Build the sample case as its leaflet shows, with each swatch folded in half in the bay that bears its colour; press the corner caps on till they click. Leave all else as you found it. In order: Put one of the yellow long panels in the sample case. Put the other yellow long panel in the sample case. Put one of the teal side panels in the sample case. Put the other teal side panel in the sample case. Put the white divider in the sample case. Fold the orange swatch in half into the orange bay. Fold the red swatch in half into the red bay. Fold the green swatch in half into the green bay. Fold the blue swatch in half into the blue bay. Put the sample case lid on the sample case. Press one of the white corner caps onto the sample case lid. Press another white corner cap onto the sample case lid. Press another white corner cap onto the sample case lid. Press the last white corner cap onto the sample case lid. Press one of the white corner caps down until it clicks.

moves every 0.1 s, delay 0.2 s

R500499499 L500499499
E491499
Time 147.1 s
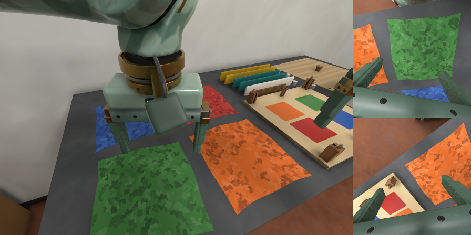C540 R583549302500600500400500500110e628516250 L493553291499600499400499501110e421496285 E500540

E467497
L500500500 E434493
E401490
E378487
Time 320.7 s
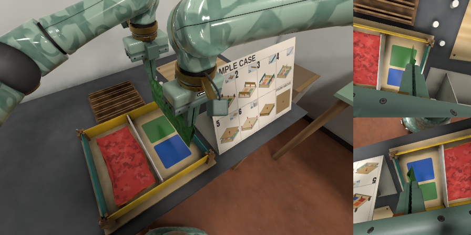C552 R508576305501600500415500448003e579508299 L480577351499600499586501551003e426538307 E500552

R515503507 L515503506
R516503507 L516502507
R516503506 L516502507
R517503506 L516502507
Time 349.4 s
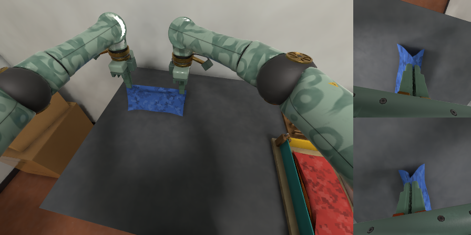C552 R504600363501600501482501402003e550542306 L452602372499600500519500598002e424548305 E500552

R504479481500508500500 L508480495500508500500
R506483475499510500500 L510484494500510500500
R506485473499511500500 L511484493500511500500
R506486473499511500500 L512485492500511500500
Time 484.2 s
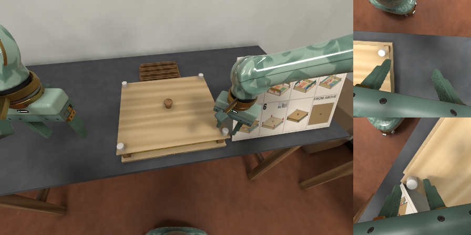C552 R541603319499600501416499554043e600515292 L432580299500600499400500502080e369529264 E500552

R511468493500492500500
R514470491500490500508
R515471490499489500500
R516471490499489500507
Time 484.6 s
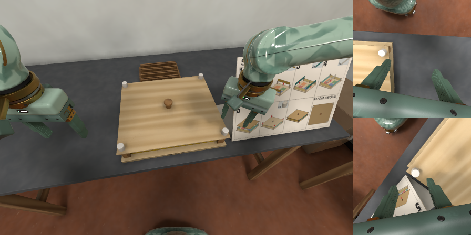C552 R544589318500600501412499547056e604508286 L432580299500600499400500502080e369529264 E500552

R516470490500489499500
R515471490500490499506
R514473491500490500500
R513477492499491500503
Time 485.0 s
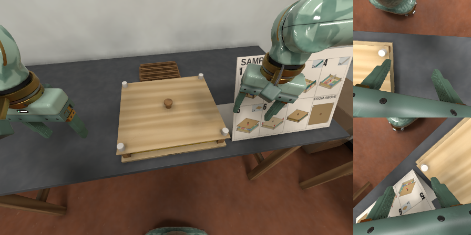C552 R550577313500600501405499532071e611504278 L432580299500600499400500502080e369529264 E500552

R510482494499493499500
R507487496500496499500
R503493497500498500500
hold
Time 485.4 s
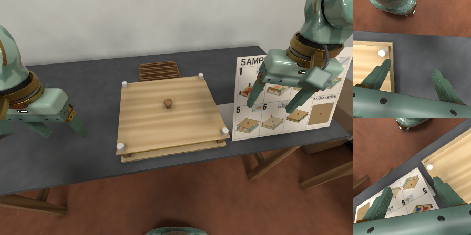C552 R555567310500600501402500519080e616502271 L432580299500600499400500502080e369529264 E500552

hold
R500500500
hold
hold
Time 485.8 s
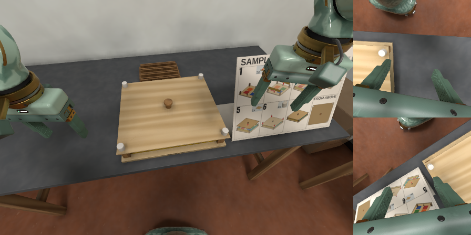C552 R556565309500600501402500517080e617502270 L432580299500600499400500502080e369529264 E500552

hold
hold
hold
hold
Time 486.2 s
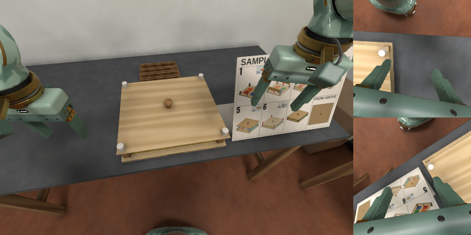C552 R556565310500600501402500517080e617502270 L432580299500600499400500502080e369529264 E500552

hold
hold
hold
hold
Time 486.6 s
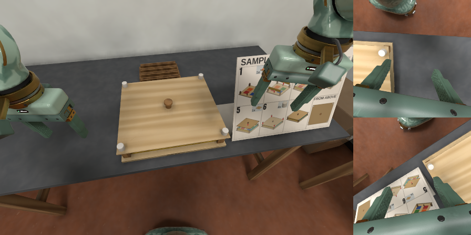C552 R556565310500600501402500517080e617502270 L432580299500600499400500502080e369529264 E500552

done
